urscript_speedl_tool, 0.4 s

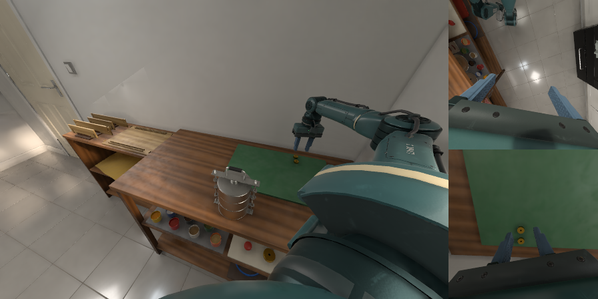R 366 411 579, 1 100 -1, -100 1 8, 42. L -464 213 5, 0 100 0, -79 0 -62, 110. Base. Head -38 36. Camera 547, 0 59 81, 100 0 0

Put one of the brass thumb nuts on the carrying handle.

speedl(in_tool([0.000, 0.000, 0.000, 0.00, 0.00, 0.00]), a=5) # right
rq_move(158) # right
speedl(in_tool([0.000, 0.000, 0.000, 0.00, 0.00, 0.00]), a=5) # left
rq_move(0) # left
set_base([0.036, -0.112, 0.346])
set_head([0.00, 0.00])
